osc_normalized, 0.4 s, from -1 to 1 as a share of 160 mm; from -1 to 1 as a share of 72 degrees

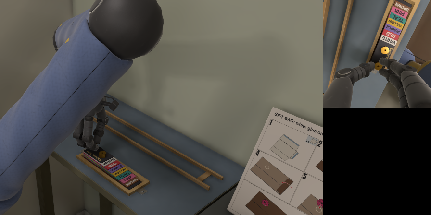R 484 3 58, 1 0 -100, -83 -55 -1, 10, tips 0 -17 176, 15 15 178, -15 16 178. Base. Camera 90 -1007 775, 46 74 -48, 86 -51 4

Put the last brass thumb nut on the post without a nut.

[-0.011, -0.010, 0.000, 0.003, 0.001, -0.578, 1.00, 0.000, 0.000, 0.000, 0.000, 0.000, 0.000, 0.000, 0.000, 0.000, 0.000, 0.000, 0.000]
